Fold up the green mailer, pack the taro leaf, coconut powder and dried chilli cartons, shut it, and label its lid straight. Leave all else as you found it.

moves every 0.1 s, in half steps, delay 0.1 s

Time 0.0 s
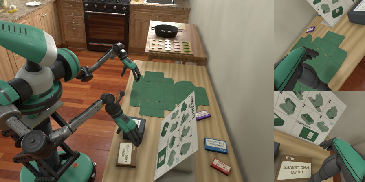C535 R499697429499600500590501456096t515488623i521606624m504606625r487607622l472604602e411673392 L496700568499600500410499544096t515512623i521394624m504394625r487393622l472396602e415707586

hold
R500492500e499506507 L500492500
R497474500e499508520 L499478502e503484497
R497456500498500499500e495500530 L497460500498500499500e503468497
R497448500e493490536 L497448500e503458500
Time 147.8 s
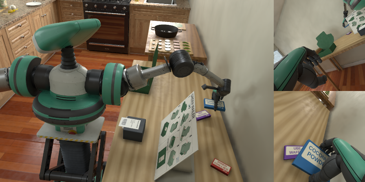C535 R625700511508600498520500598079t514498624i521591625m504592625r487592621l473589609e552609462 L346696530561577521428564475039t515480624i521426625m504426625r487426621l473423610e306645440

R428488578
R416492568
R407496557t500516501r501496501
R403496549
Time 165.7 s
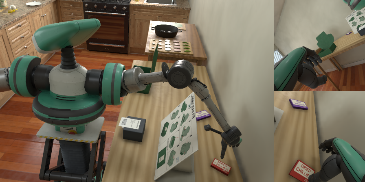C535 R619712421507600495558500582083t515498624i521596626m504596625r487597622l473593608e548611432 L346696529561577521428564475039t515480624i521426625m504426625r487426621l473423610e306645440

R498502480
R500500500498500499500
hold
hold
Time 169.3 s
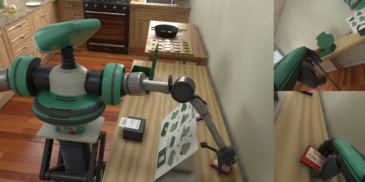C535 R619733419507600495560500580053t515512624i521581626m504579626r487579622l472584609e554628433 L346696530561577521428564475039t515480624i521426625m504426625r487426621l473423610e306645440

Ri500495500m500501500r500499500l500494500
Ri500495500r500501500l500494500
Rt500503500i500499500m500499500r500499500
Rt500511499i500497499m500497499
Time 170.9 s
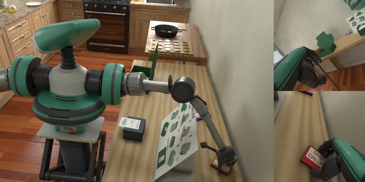C535 R619733419507600495560500580049t516513624i521577626m504577625r487577621l473574609e554626433 L346696530561577521428564475039t515480624i521426625m504426625r487426621l473423610e306645440

R500416503
R501402514
R504414545500498500500
R508440577502496501500
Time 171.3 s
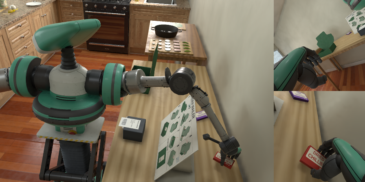C535 R620715421508600494560500580049t516513624i521577626m504577625r487577621l473574609e549611434 L346696529561577521428564475039t515480624i521426625m504426625r487426621l473423610e306645440

R512464597502494501500
R514478604500494500500
R513486608500494500500
R512486607502494501500
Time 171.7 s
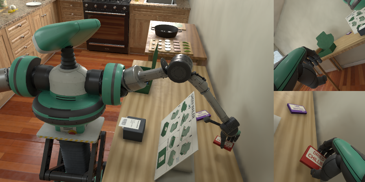C535 R622708439507600495557500582049t516513624i521577626m504577625r487577621l473574609e548605439 L346696530561577521428564475039t515480624i521426625m504426625r487426621l473423610e306645440

R510486606502494501500
R512484607500494500500
R512484607501494498500
R513484605501494498500
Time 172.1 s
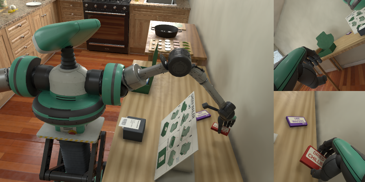C535 R625705465507600495553501585049t516513624i521577626m504577625r487577621l473574609e548602449 L346696530561577521428564475039t515480624i521426625m504426625r487426621l473423610e306645440

R513484605501494498500
R512486607500494500500
R510486606500494500500
R505486606502494501500
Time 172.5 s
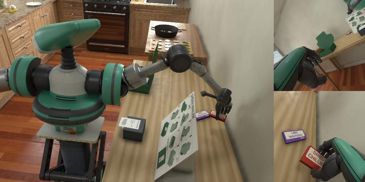C535 R627702488507600495549501587049t516513624i521577626m504577625r487577621l473574609e549604459 L346696530561577521428564475039t515480624i521426625m504426625r487426621l473423610e306645440

R495486605503492500500
R481486602501492498500
R461486595501492498500
R441490589500490500500t499517498r501498500
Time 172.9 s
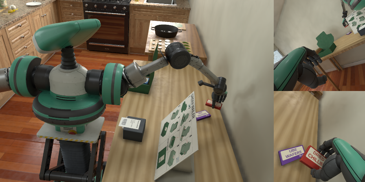C535 R625699511508600496544500590049t516513624i521577626m504577625r487577621l473574609e547603469 L346696530561577521428564475039t515480624i521426625m504426625r487426621l473423610e306645440

R427492577500490500500
R418494566500490500500
R410496557503490500500e472464508
R403498546502490501500e473464501
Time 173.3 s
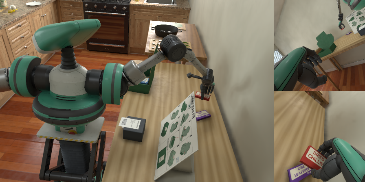C535 R612698526508600496539501592049t515513624i521577626m504577625r488577621l473574609e543598472 L346696530561577521428564475039t515480624i521426625m504426625r487426621l473423610e306645440

R399500535500490500500
R396502524500490500500
R393506509500490500500
R393508496502492501500
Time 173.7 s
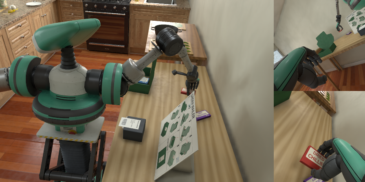C535 R590698534509600497532500595049t515513624i521577626m504577625r488577621l473574609e538591470 L346696530561577521428564475039t515480624i521426625m504426625r487426621l473423610e306645440

R394510489500492503500
R395512482499492502500
R395512479500492500500
R395512479500492500500
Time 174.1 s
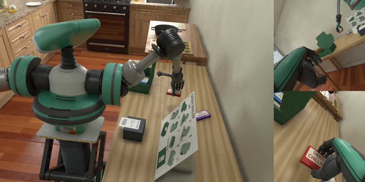C535 R564701532509600498525500597049t515513624i521577626m504577625r488577621l473574609e540591453 L346696530561577521428564475039t515480624i521426625m504426625r487426621l473423610e306645440

R395512479499492502500
R403512481499492502500
R439506488
hold
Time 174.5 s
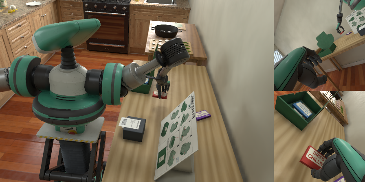C535 R543704528509600498520500598049t515513624i521577626m504577625r488577621l473574609e542595446 L346696530561577521428564475039t515480624i521426625m504426625r487426621l473423610e306645440

Rt501517498r500498500
hold
hold
R500500500
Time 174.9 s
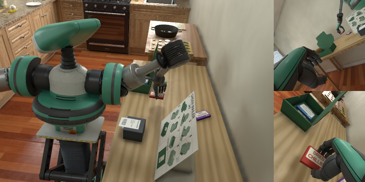C535 R542704527509600498520500598049t515513624i521577626m504577625r488577622l473574609e542595446 L346696530561577521428564475039t515480624i521426625m504426625r487426621l473423610e306645440

hold
R502502501500502500500
R503504500500508500500
R502508501500512500500e518526491
R497512503500516500500e527544484
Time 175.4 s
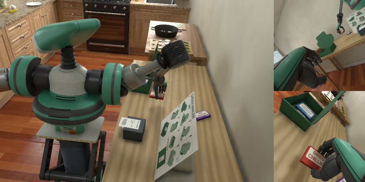C535 R542704527509600498523500597049t515513624i521577626m504577625r488577622l473574609e544597445 L346696530561577521428564475039t515480624i521426625m504426625r487426621l473423610e306645440

R493516505499516502500e534560482
R485520506497514500500e537572484
R479520509497514500500e539582488
R468522513497512500500e537592497
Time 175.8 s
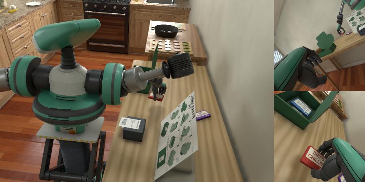C535 R540708528508600495534502594049t515513624i521577626m504577625r488577622l473574609e552612442 L346696530561577521428564475039t515480624i521426625m504426625r487426621l473423610e306645440

R459522518500510500500e532596509
R446522520500506500500e525596524
R437516525497502500500e520588538
R428514526497498500500e514582551
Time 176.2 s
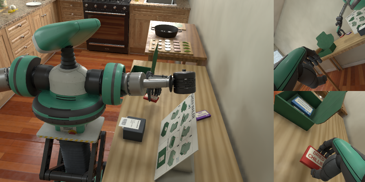C535 R530713532507600494540503592049t515513624i521577626m504577625r488577622l473574609e558632446 L346696530561577521428564475039t515480624i521426625m504426625r487426621l473423610e306645440

R423508526497494500500e506568560
R420502526497492500500e504556564
R421496525499488502500e500540565
R428492520499486502500e494522563
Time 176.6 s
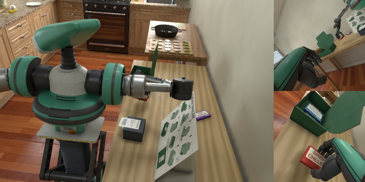C535 R513715538507599492536505593049t515513624i521577626m504577625r488577622l473574609e558645460 L346696530561577521428564475039t515480624i521426625m504426625r487426621l473423610e306645440

R435486518499486502500t502517498e493510557
R444484513499486502500e491504548
R458484509497486500500e493498536
R468484507499488502500e494494526
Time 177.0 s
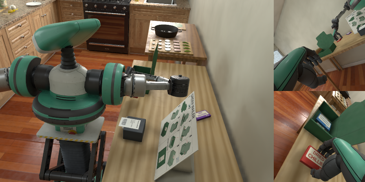C535 R500712541508599492525506597049t516513624i521577626m504577625r488577622l473574609e557646470 L346696530561577521428564475039t515480624i521426625m504426625r487426621l473423610e306645440

R478488505499492502500e496490520
R485490503500494500500
R492494501
hold
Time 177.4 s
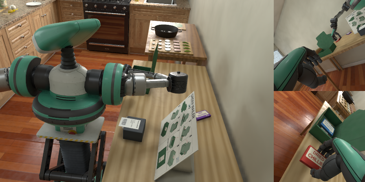C535 R496710542508599491520507598049t516513624i521577626m504577625r488577622l473574609e556644473 L346696530561577521428564475039t515480624i521426625m504426625r487426621l473423610e306645440

hold
R513484537
R526470574503500500500
R529464590t499517498i499490498m501495499r500498500
